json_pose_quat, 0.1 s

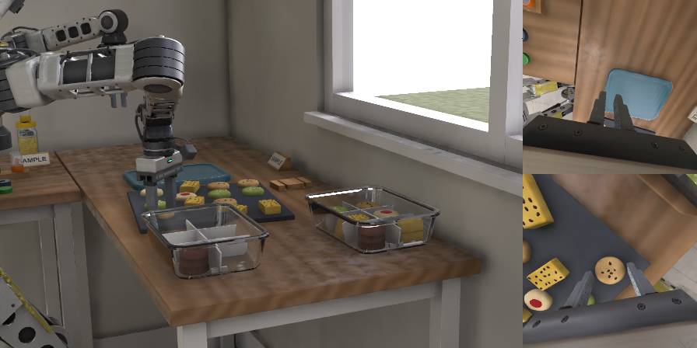R 335 -199 814, 0 0 -100, -81 -59 0, 60. L 421 272 982, 0 0 -100, 99 -15 0, 15. Base. Camera -290 -1747 1268, 48 85 -22, 87 -49 -3
{"right": {"position": [0.335, -0.199, 0.814], "rotation": [0.000, -0.892, 0.451, 0.000], "gripper": 0.060}, "left": {"position": [0.421, 0.272, 0.982], "rotation": [0.000, 0.757, 0.654, 0.002], "gripper": 0.015}, "base": [0.000, 0.000, 0.000]}

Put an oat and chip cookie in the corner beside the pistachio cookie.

{"right": {"position": [0.335, -0.199, 0.809], "rotation": [0.001, -0.892, 0.451, -0.001]}}
